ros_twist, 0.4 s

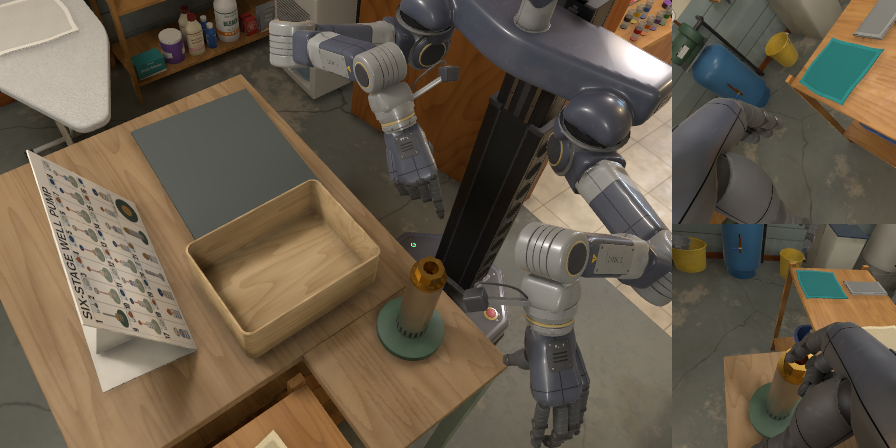R 379 99 338, -34 25 -91, 58 81 0, 58, tips 15 -3 125, 15 97 126, 6 43 74, -10 40 65, -22 39 58. L 556 437 331, -1 0 -100, -50 -87 0, 96, tips 15 12 123, 21 -106 124, 4 -106 125, -13 -107 122, -28 -104 102. Base. Camera 965 438 1126, -42 -41 -81, -74 67 5

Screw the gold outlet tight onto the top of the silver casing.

right_twist: {linear: {x: -0.064, y: -0.065, z: 0.021}, angular: {x: 0.00, y: 0.00, z: 0.00}}
right_gripper: {position: 0.059}
right_thumb: {thumb_x: 0.000, thumb_y: 0.000, thumb_z: 0.000}
right_index: {index_x: 0.000, index_y: 0.000, index_z: 0.000}
right_middle: {middle_x: 0.000, middle_y: -0.002, middle_z: 0.003}
right_ring: {ring_x: 0.000, ring_y: 0.000, ring_z: 0.000}
right_little: {little_x: 0.000, little_y: 0.000, little_z: 0.000}
left_twist: {linear: {x: 0.000, y: 0.000, z: 0.000}, angular: {x: 0.00, y: 0.00, z: 0.00}}
left_gripper: {position: 0.096}
left_thumb: {thumb_x: 0.000, thumb_y: 0.000, thumb_z: 0.000}
left_index: {index_x: 0.000, index_y: 0.000, index_z: 0.000}
left_middle: {middle_x: 0.000, middle_y: 0.000, middle_z: 0.000}
left_ring: {ring_x: 0.000, ring_y: 0.000, ring_z: 0.000}
left_little: {little_x: 0.000, little_y: 0.000, little_z: 0.000}
cmd_vel: {linear: {x: 0.000, y: 0.000}, angular: {z: 0.000}}
